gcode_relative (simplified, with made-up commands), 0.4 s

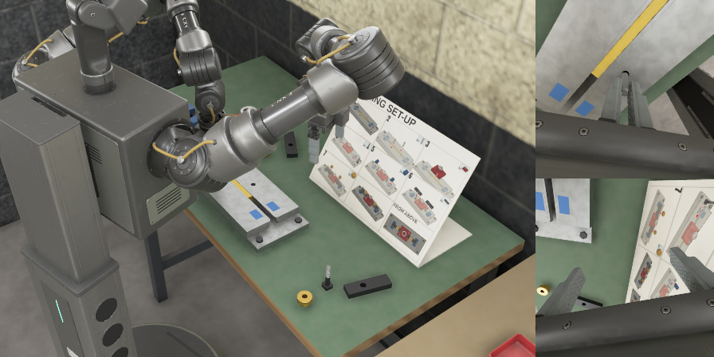R 430 -311 193, 0 0 -100, 99 12 0, 110. L 303 -58 85, 0 0 -100, -97 -26 0, 10. Base. Camera -641 -1049 1163, 58 50 -64, 65 -76 -1

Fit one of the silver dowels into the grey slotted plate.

T2 G91 G1 X0.2 Y-0.6 Z-30.0 A0.0 B0.0 C0.0 S0.5
